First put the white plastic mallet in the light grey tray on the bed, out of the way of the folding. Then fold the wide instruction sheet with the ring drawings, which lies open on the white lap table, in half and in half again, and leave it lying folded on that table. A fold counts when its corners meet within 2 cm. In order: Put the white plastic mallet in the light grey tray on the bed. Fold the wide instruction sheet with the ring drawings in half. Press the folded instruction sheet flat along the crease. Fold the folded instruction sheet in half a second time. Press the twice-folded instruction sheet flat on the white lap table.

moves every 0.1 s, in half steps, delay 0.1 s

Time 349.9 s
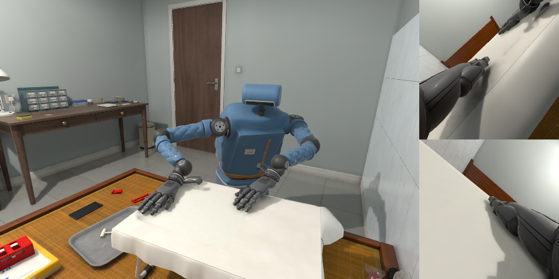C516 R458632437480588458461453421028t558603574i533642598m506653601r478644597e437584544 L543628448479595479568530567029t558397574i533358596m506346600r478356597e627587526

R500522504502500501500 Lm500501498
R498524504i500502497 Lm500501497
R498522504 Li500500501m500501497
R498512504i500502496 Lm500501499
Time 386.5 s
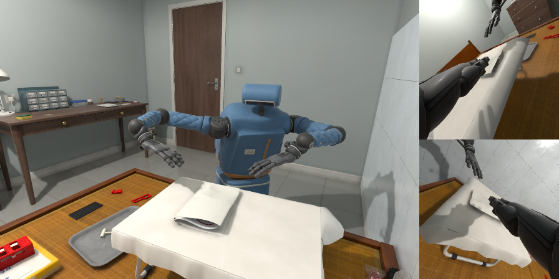C516 R454599476520597486579475443028t558603574i533642596m506652602r478644597e433561570 L564607470474596489589528536028t558397574i533358597m506348601r478356597e658573530

L501498503
hold
hold
R519504480498500499500
R539510453495502496500
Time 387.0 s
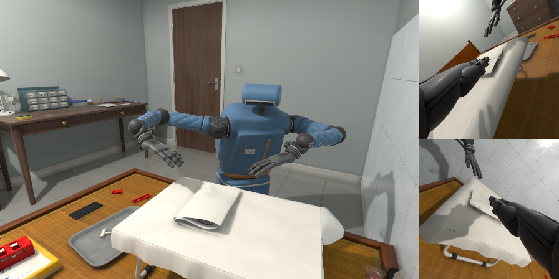C516 R454599475520597485578475443028t558603574i533642596m506652602r478644597e433561570 L564608470474596489589528536028t558397574i533358597m506348601r478356597e658573530

R553518435494506493500
R558520427492506492500
R562520424491506490500
R562520422491506490500
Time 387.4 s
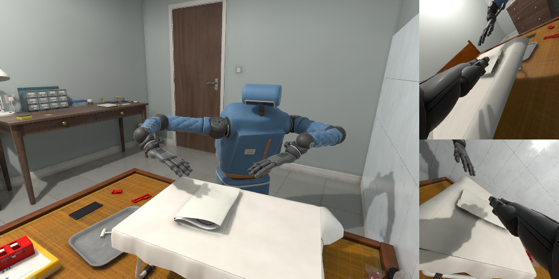C516 R466604460525595481575469442028t558603574i533642596m506652602r478644597e433566559 L564608470474596489589528536028t558397574i533358597m506348601r478356597e658573529

R563520420490506492500
R565520421492506492500 L499498502
R564520423493506491500 L485506494500504500500
R562522424490506492500e540552430 L469516485500508500500
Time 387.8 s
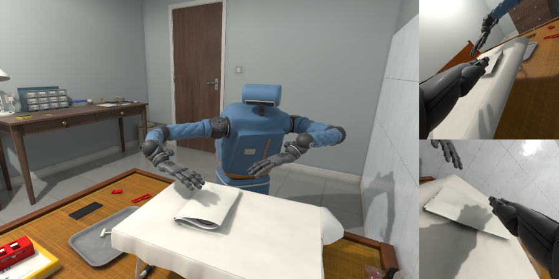C516 R480609441530592475570461440028t558603574i533642596m506652602r478644597e437578543 L563608469474596489589528535028t558397574i533358597m506348601r478356597e658573529

R556528426492506494500e543542431 L455522479500510500500
R553530433493504495500 L448524474500512500500
R542542450495502496500 L452530476500512500500
R529550466 L458532481499512502500
